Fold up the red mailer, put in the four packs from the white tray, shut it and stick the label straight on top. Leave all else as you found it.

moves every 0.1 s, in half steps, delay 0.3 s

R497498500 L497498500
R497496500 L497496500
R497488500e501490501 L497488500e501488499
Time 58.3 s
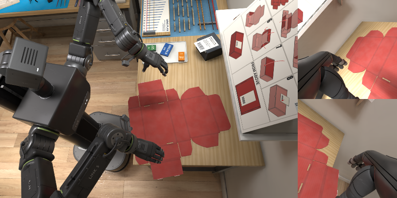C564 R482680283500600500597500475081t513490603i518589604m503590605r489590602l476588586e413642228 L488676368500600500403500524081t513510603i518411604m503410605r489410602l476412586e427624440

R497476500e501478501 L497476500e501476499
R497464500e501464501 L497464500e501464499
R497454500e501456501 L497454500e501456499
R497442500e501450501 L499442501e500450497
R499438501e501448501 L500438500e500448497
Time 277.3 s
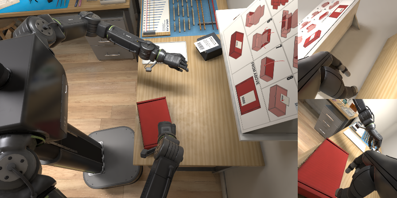C564 R496682298499600502494498600024t512514605i513564605m506536563r492534555l482533550e466628209 L523690380566575493433562541014t513479604i513443605m506463562r492466555l482468550e412653420

L534510611485448471500
L534512608485448474500
L536514604485448474500
L536514599483450475500
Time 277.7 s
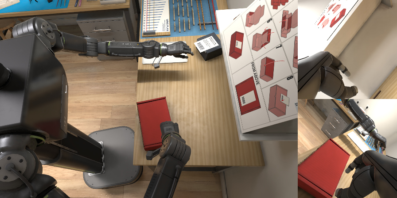C564 R498680297500600500487500599024t512514605i513564605m506536563r492534555l482533550e468627210 L531689400578562508438577514014t513479604i513443605m506463562r492466555l482468550e409671401

L526514565486462481500e604470419
hold
hold
hold
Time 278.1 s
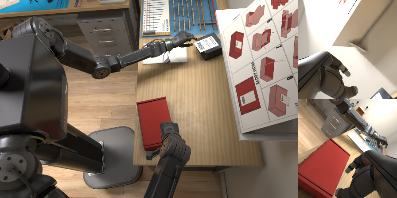C564 R498681297500600500487500599024t512514605i513564605m506536563r492534555l482533550e468627210 L538689422583549527451587490014t513479604i513443605m506463562r492466555l482468550e425675378

hold
hold
hold
R497502500 L500502500
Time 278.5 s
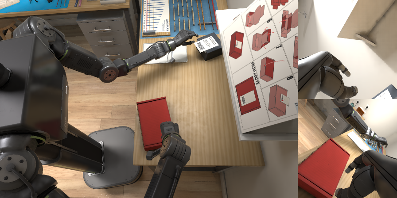C564 R498681297500600500487500599024t512514605i513564605m506536563r492534555l482533550e468627210 L540690425582547532457588482014t513479604i513443605m506463562r492466555l482468550e432672372

R497512500e503508500 L497512500e504510499
R497528500e504524502 L497528500e504528499
R497546500e503542503 L497546500e504542499
R499558499e501554504 L500558500e508546501
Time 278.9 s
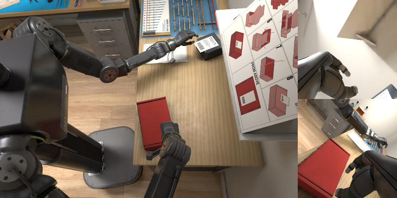C564 R498681297500600500487500599024t512514605i513564605m506536563r492534555l482533550e468627210 L540691425582547533456588482014t513479604i513443605m506463562r492466555l482468550e432672372

R500560500e500556503 L499560499e507546502
R499552501e501552501 L497552500e504546502
R497546500e501548501 L496546501e501546501
R497544500e501548501 L496544501e501546501
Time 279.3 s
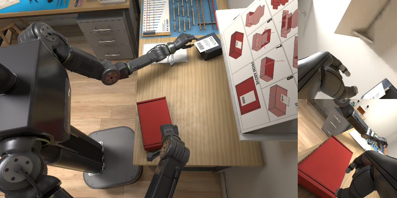C564 R498688297500600500487500599024t512514605i513564605m506536563r492534555l482533550e468633210 L540698425582547533457588482014t513479604i513443605m506463562r492466555l482468550e432678372

R497538500e501546501 L497538500e500548500
Re503534500 Le499540501
R497508500
L497500500
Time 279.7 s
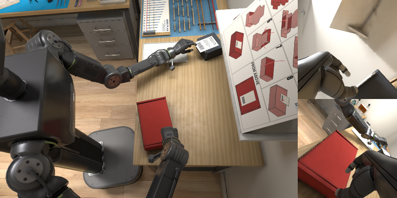C564 R498697297500600500487500599024t512514605i513564605m506536563r492534555l482533550e468642210 L540707425582547533456588482014t513479604i513443605m506463562r492466555l482468550e433687372

hold
hold
hold
R499500501 L515500508t500496500i500504500
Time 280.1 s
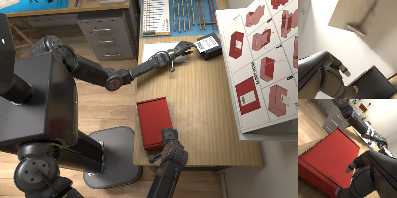C564 R498700297500600500487500599024t512514605i513564605m506536563r492534555l482533550e468647210 L540710425582547533456588482014t513479604i513443605m506463562r492466555l482468550e432692372

L530500516
L541502520t500496500i500504500
L540500518t500496500i500505500
L528498513t500496500
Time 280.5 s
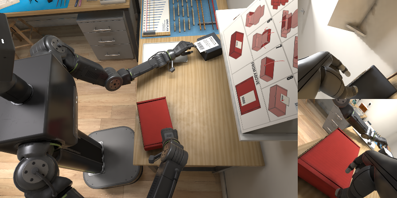C564 R498700297500600500487500599024t512514605i513564605m506536563r492534555l482533550e468647210 L541710425582547533457588482012t513478604i513443605m506463562r492466555l482468550e433692372

Lt500496500i501505500
L500498500501500501500t500496500i501505500
L497498500t500496500i501505500
Lt499496500i500505500
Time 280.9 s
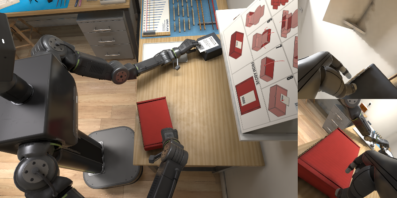C564 R498701297500600500487500599024t512514605i513564605m506536563r492534555l482533550e468647210 L548711429582547533457588482004t513473604i513449605m506463562r492466555l482468550e442684377

Lt500496500i500501500
Lt500496500
Lt500498499i501506498
Lt501494498i502511497m500500499r500500499l500499499
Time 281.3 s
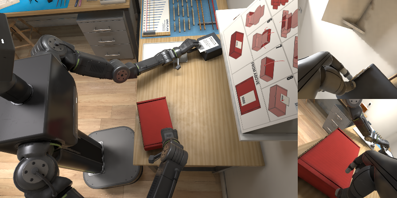C564 R498700297500600500487500599024t512514605i513564605m506536563r492534555l482533550e468647210 L548711429582547533456588483000t513468604i514453606m506463562r492466555l482468550e442684378

Lt501492497i502514496m500500497r500500497l501500498
Ll501500498
L497498500m500500497l501500498
L494484500i502511496m500500497r500500498l501500498
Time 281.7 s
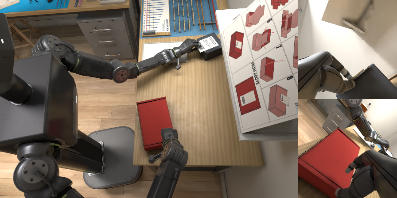C564 R498700297500600500487500599024t512514605i513564605m506536563r492534555l482533550e468647210 L548711429582547533456588483000t513467604i514454606m506463562r492466555l482467550e442684378

L492466499r500500498
L489450496m500500497r500500498l500500498
L483442493t500490496i501506497r500500498l500500498
L476434491t500491496i500504498m500500498r500500498
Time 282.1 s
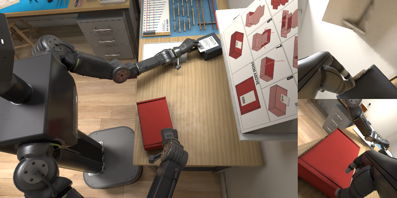C564 R498701297500600500487500599024t512514605i513564605m506536563r492534555l482533550e468647210 L548710429582547533456588483000t513466604i514456606m506463558r492466552l483467547e442684377

L472428490t501491497m500500498r500499498l500499498
L467424484
L461428471500500497500
L450444443497502497500
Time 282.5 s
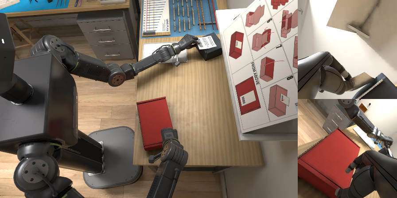C564 R498700297500600500487500599024t512514605i513564605m506536563r492534555l482533550e468647210 L546701428582547533456588483000t512468604i514460605m506463555r492466549l482467545e435689376

L441462418497504497500i501503499m500499499r500499499l500499499
L435478400496504498500
L436490391496504498500
L436496388495506497500t502490496r499499499
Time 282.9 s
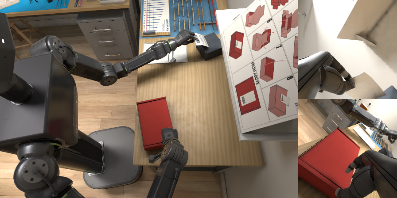C564 R498700297500600500487500599024t512514605i513564605m506536563r492534555l482533550e468647210 L540688423582547533456588482000t513468604i514460605m506463554r492466548l482466543e423694381

L436498388
L436498388497506497500
L436500388496506498500e436510421
L436500388495506497500e432504429
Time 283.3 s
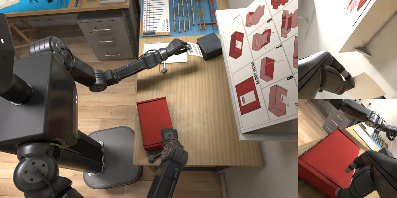C564 R498700297500600500487500599024t512514605i513564605m506536563r492534555l482533550e468647210 L528686404583548529456588481000t513467604i515459605m506462553r492464547l482465543e410700373

L436500388495504497500e432498435
L437500393496504498500e433492439
L440502396496504498500e434488443
L443506399496504498500e439488458
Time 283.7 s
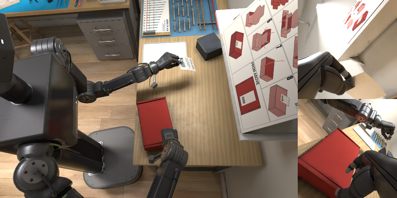C564 R498701297500600500487500599024t512514605i513564605m506536563r492534555l482533550e468647210 L517685384584547525457588480000t513467604i515459605m506462553r491464547l482465542e398702359

L447508403496504498500e444490485
L448508405e452496518
L448510407499506499500e463500543
L448510407499506499500e477502555
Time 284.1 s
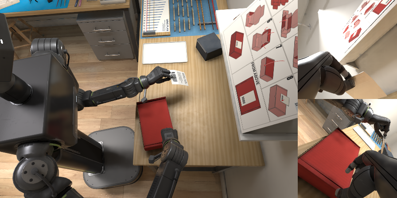C564 R498700296500600500487500599024t512514605i513564605m506536563r492534555l482533550e468647210 L506686364585547522457588478000t513467604i515459605m506462553r491464547l482465542e385700349

L448510407497506497500e492504558
L446510406e505504554
L446510406497504500500e518506548
L446512406497504500500e517504525
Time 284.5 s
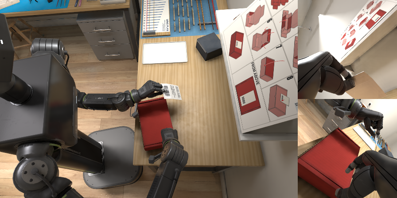C564 R498701296500600500487500599024t512514605i513564605m506536563r492534555l482533550e468647210 L497687347586547520457588477000t513467604i515458605m506462553r491464547l482465542e378700354

L452512412e509502498
L465508440500504500500t503490497e501500486
L483504469
L495500491500502500500
